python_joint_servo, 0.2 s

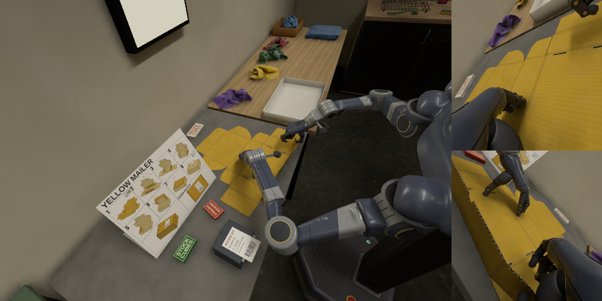R joints 57 72 -90 110 57 -56 23, 492 -128 49, 10 6 -99, 83 54 11, 24, tips 16 20 106, 17 74 108, 6 43 74, -10 40 66, -21 39 60. L joints 35 73 -85 76 75 -52 -4, 595 89 14, 3 -2 -100, -72 69 -3, 96, tips 15 14 122, 21 -106 124, 4 -108 125, -13 -107 122, -28 -104 102. Torso joints 478. Base. Camera 250 651 834, 46 -52 -72, -80 -59 -8
right.servo_j([0.993, 1.250, -1.568, 1.917, 0.991, -0.971, 0.401])
right.gripper.move(0.024)
right.move_thumb(0.016, 0.020, 0.106)
right.move_index(0.017, 0.074, 0.108)
right.move_middle(0.006, 0.043, 0.074)
right.move_ring(-0.010, 0.040, 0.066)
right.move_little(-0.021, 0.039, 0.060)
left.servo_j([0.614, 1.272, -1.487, 1.332, 1.304, -0.902, -0.076])
left.gripper.move(0.096)
left.move_thumb(0.015, 0.014, 0.122)
left.move_index(0.021, -0.106, 0.124)
left.move_middle(0.004, -0.108, 0.125)
left.move_ring(-0.013, -0.107, 0.122)
left.move_little(-0.028, -0.104, 0.102)
torso.move(0.478)
base.move(0.000, 0.000, 0.000)

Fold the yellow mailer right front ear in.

right.servo_j([0.867, 1.313, -1.523, 1.732, 1.276, -0.929, 0.067])
right.gripper.move(0.023)
left.servo_j([0.614, 1.245, -1.502, 1.314, 1.304, -0.886, -0.101])
left.gripper.move(0.091)
left.move_thumb(0.015, 0.008, 0.123)
left.move_middle(0.006, -0.100, 0.127)
torso.move(0.477)
